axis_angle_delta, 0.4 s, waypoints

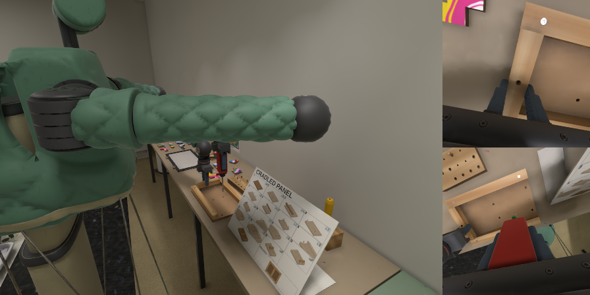R 544 128 1048, -1 0 -100, 3 -100 0, 42. L 507 342 851, -1 0 -100, 14 -99 0, 29. Base. Camera 250 -824 1515, 27 89 -36, 95 -31 -3

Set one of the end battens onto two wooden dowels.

right position: 0.0 0.0 0.1; gripper: 3.2
left position: 0.1 0.0 0.0; rotation: -0.03 -1.00 0.00 0.4; gripper: 4.4
base: 0.0 0.0 0.0
